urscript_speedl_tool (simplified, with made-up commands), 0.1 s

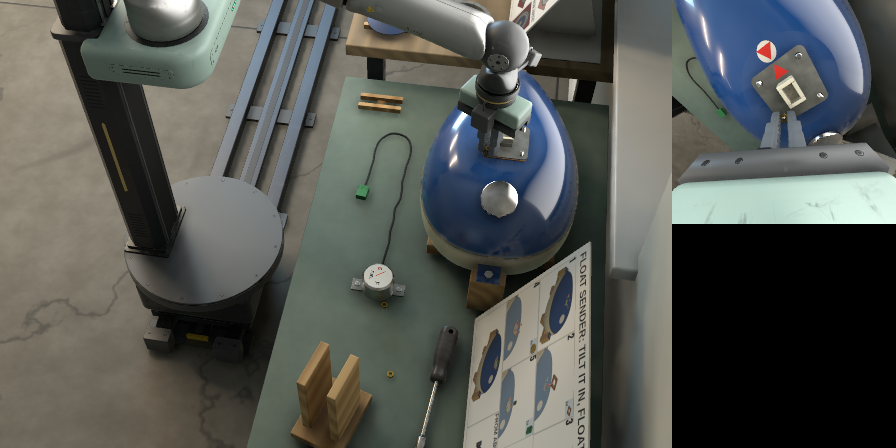R 217 1174 1048, 0 100 0, 78 0 -63, 9. Camera 1399, -3 80 60, 100 4 0

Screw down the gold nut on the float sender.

speedl(in_tool([0.001, 0.000, 0.000, 0.00, 0.00, 2.21]), a=5)
rq_move(240)
